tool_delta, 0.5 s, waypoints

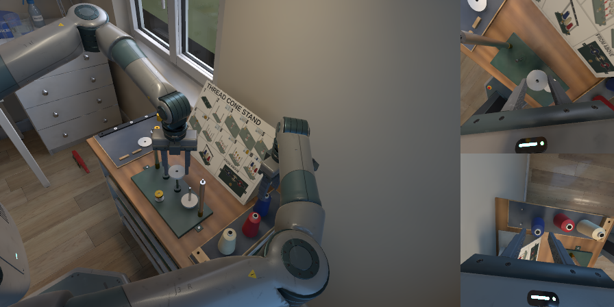R 209 656 476, 0 100 1, -73 0 -69, 60. L -97 668 541, 0 100 0, 100 0 10, 55. Base. Camera 798, 9 72 69, 99 -13 0

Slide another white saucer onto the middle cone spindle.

R500500500 L500499509500500500490 B500500500
